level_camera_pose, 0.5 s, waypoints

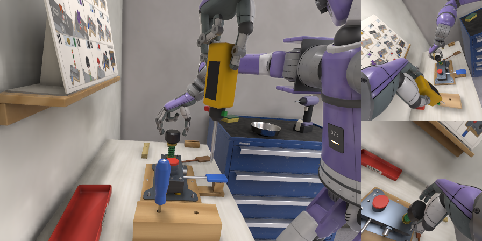R -5 236 720, 0 100 0, -100 0 4, 61, tips 15 8 124, 23 85 126, 6 84 125, -10 40 65. L 72 -5 400, 1 100 -2, 56 -2 -83, 35, tips 15 -20 124, 24 -70 125, 6 -70 125, -10 -43 56. Base. Camera 403, 2 26 96, 100 -9 0
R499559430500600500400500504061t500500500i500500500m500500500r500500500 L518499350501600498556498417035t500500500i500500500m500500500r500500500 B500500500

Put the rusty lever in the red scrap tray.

R503556449500600499407500538051t500508500i500495499m500495500r500500501 L518499350501600498556498417020t505455482i497524491m499521491
